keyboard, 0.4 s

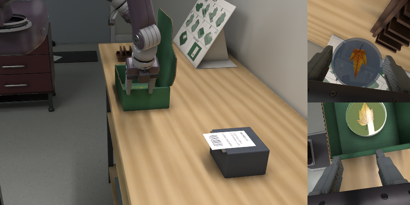R -33 486 1114, -9 89 44, 98 0 21, 61. L -26 435 1610, 66 76 2, -32 26 91, 91. Base. Camera 571, 1 43 90, 100 -3 0

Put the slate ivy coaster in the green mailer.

R> s1 L> a41 r5 s94 k23 q18 j18 x10
